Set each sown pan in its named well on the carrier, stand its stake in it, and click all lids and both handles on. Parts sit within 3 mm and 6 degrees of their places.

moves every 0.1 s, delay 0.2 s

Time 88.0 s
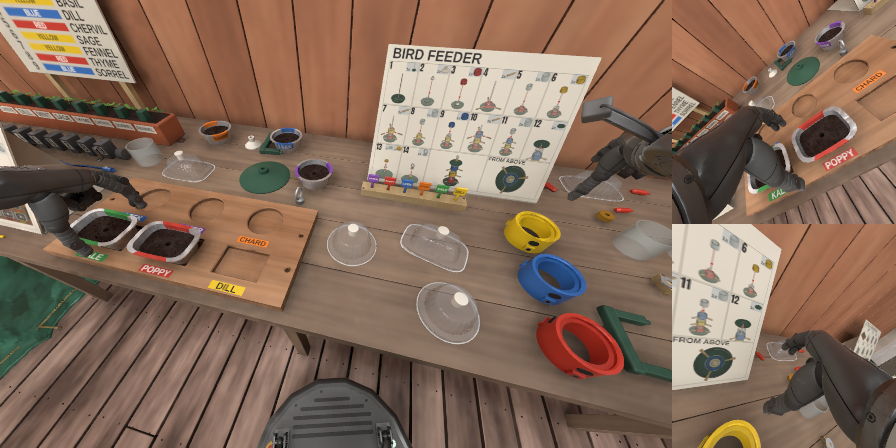C551 R626573335516595526574471560087t515496625i524598625m507598625r490540566l479539560e635553237 L405578311501600503475504403088t515505624i524402625m506402625r490460566l478461560e360555222

R560503481495516505500
R559502481496516505500
R559503480496516505500
R559503481496516505500
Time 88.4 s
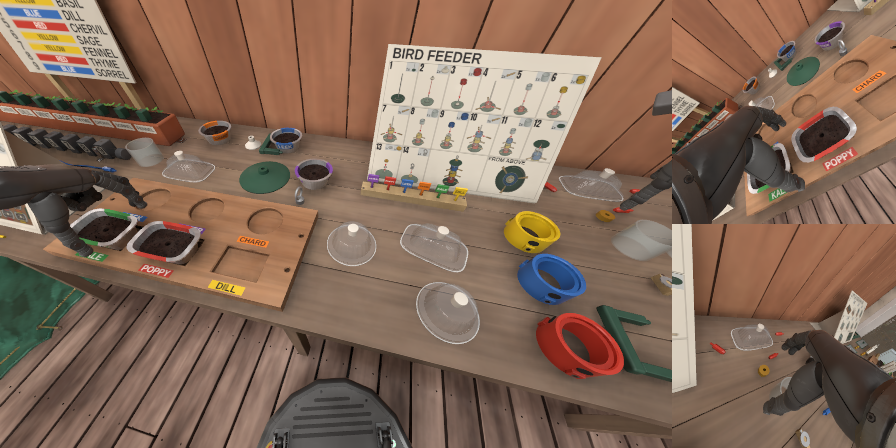C551 R649574327513598517588481544087t515496625i524598625m507598625r490540566l479539560e635556233 L405578311501600503475504403088t515505624i524402625m506402625r490460566l478461560e360555222

R559503481495516505500
R559503482496516505500
R559503481496516504500
R559503481496516504500
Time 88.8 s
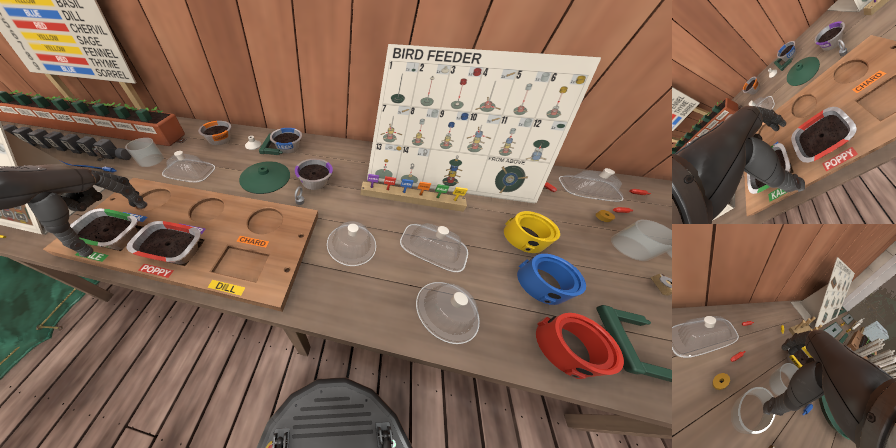C551 R669576320508599510595489528087t515496625i524598625m507598625r490540566l479539560e635556233 L405578311501600503475504403088t515505624i524402625m506402625r490460566l478461560e360555222

R557506482496515504500e496483520 Le500500501
R553511484496514504500
R541514487498511502500
R527517491498508500500
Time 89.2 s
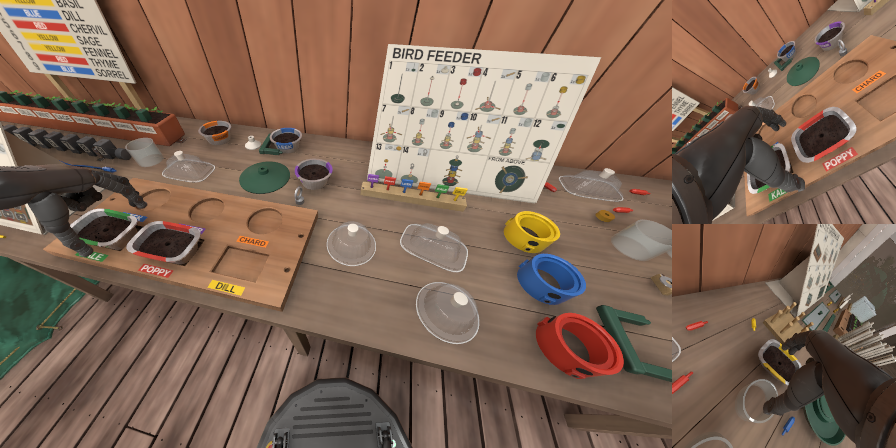C551 R693579312501600502600499506087t515496625i524598625m507598625r490540566l479539560e634550241 L405578311501600503475504403088t515505624i524402625m506402625r490460566l478461560e360555222

R511512496
R503504499500501499500
hold
hold
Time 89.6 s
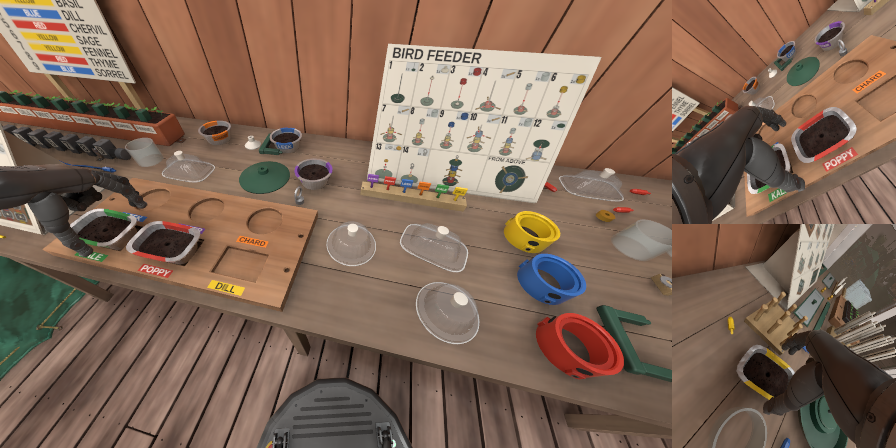C551 R703585308500600500600500497087t515496625i524598625m507598625r490540566l479539560e633548245 L405578311501600503475504403088t515505624i524402625m506402625r490460566l478461560e360555222

hold
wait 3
R498499500
hold
hold
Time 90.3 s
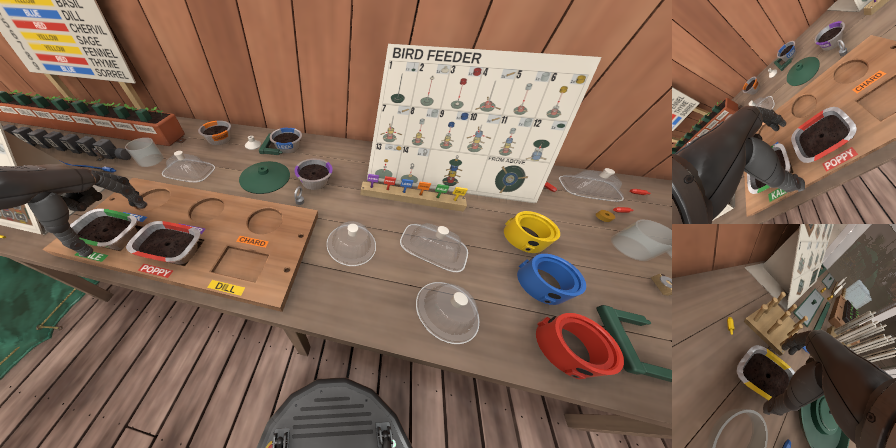C551 R703585309500600500600500497087t515496625i524598625m507598625r490540566l479539560e633549245 L405578311501600503475504403088t515505624i524402625m506402625r490460566l478461560e360555222

R499498500
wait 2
R500502500500503500500
R501507500500506500500
R502514501500507500500
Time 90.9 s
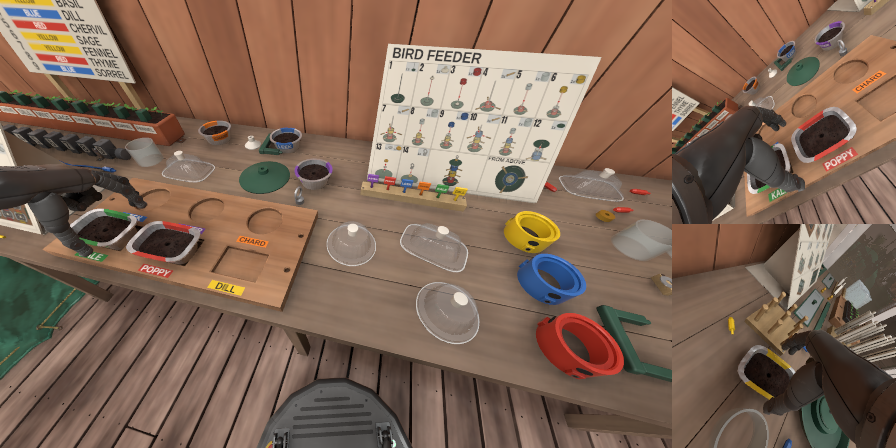C551 R703585309500600500600500496087t515496625i524598625m507598625r490540566l479539560e633548245 L405578311501600503475504403088t515505624i524402625m506402625r490460566l478461560e360555222

R501520501500505500500
R500521500500503500500
R500518499
R500510499
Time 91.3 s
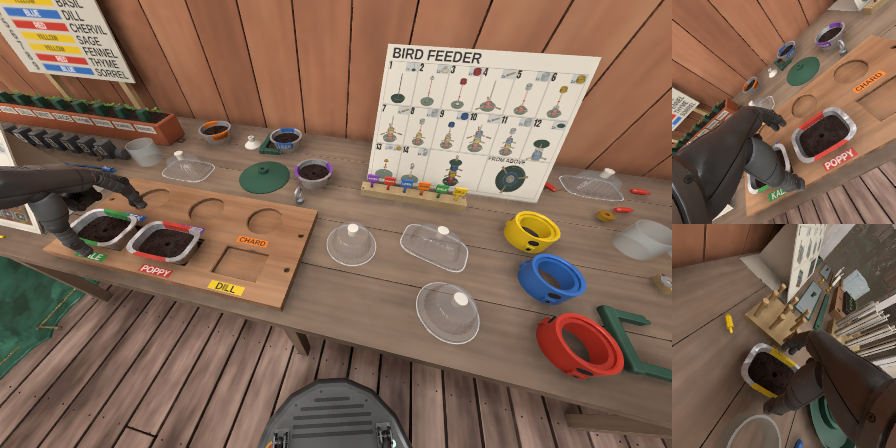C551 R703591309500600500599500489087t515496625i524598625m507598625r490540566l479539560e633549247 L405578311501600503475504403088t515505624i524402625m506402625r490460566l478461560e360555222

hold
hold
Rt500502500i500496500m500497500
Rt500508500i500491500m500491500
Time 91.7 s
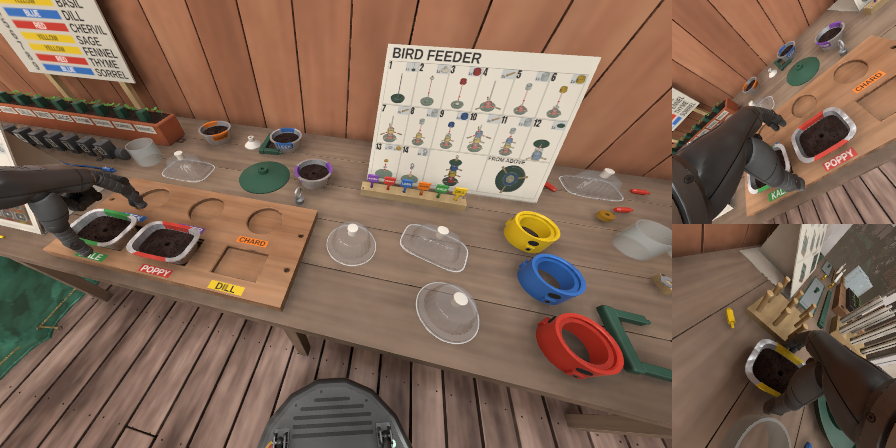C551 R704595309500600500599500488087t515496625i524598625m507598625r490540566l479539560e633550247 L405578311501600503475504403088t515505624i524402625m506402625r490460566l478461560e360555222

Rt500511500i500487500m500488500
Rt500510500i500487500m500488500
Rt500499500i500499500m500497500
Rt501504500i499499500r500500499l500500499
Rt501510501i499497501m500501500r500500497l501500497
